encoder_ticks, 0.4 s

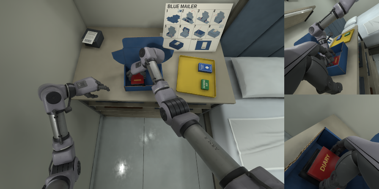R joints 48 -13 42 27 -82 -77, 617 -38 851, -1 0 -100, 11 99 0, 80, tips 15 1 124, 25 95 125, 5 96 125, -12 43 55, -28 40 51. L joints 15 15 113 66 -92 -45, 491 165 974, 11 -32 -94, -32 89 -34, 40, tips 15 -9 124, 24 -84 126, 5 -43 74, -11 -40 66, -27 -38 59. Torso joints 489. Base. Head -9 69. Camera 215 -8 1576, 36 -5 -93, -15 -99 0
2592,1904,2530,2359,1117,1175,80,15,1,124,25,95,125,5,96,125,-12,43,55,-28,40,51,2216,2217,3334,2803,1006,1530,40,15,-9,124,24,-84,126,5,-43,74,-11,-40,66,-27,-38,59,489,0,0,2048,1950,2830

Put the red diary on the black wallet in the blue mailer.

2598,1906,2493,2365,1147,1159,65,17,24,124,24,82,126,5,85,125,-12,43,55,-28,40,51,2216,2217,3333,2803,1005,1530,40,15,-8,124,24,-84,126,5,-43,74,-12,-40,66,-27,-38,59,489,0,0,2048,1951,2830
